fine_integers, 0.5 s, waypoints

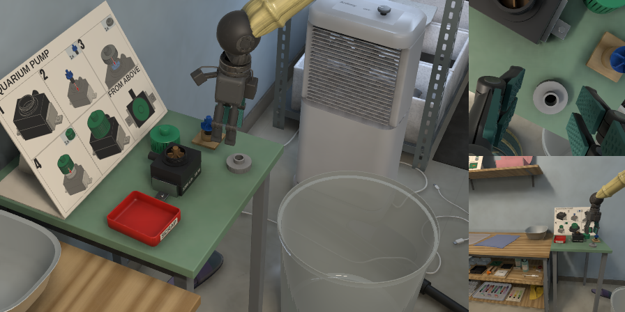R 879 -265 114, 9 0 -100, -5 -100 -1, 56. Camera 646 1039 1109, 13 -77 -63, -98 -18 1
87919,-26535,11437,-31316,858,-1378,5551

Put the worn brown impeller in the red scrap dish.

98607,-20819,13509,-30685,-197,-6743,4601
